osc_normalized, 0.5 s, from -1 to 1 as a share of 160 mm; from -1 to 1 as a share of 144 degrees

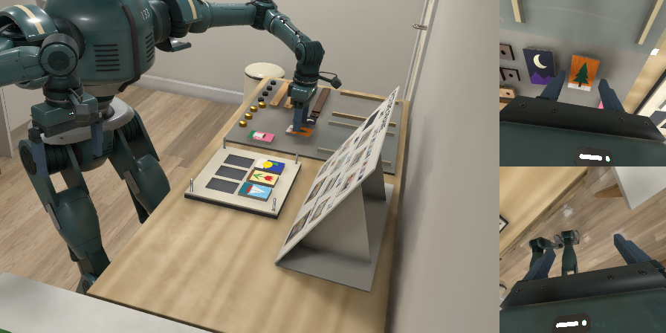R 327 -302 975, 0 -1 -100, 0 -100 1, 110. L 384 406 847, 0 0 -100, 33 -94 0, 63. Base. Camera 1136 -782 1504, -53 68 -51, 76 64 7

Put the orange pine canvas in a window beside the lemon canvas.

[0.000, 0.000, 0.000, 0.000, 0.000, 0.000, -1.00, -0.004, 0.007, -0.106, 0.000, 0.000, 0.000, -0.14, 0.000, 0.000, 0.000]
